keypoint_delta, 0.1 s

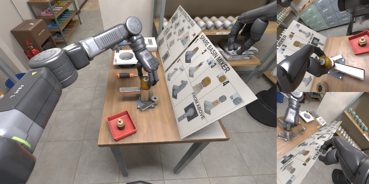R 304 214 376, 0 100 0, -28 0 96, 10, tips 15 34 124, 24 60 125, 6 59 125, -10 41 66, -22 39 59. L 31 408 440, 1 100 0, -69 1 72, 41, tips 14 -18 124, 24 -74 126, 6 -74 126, -10 -43 56, -22 -42 51. Base. Head 13 46. Camera 547, -1 74 67, 100 1 0

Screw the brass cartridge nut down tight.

R500500500499500504502500495t500500500i499499499m500500500r500500500l500500500 L500500499496499504502500498t500502500i500498500m500498500r500500500l500500500
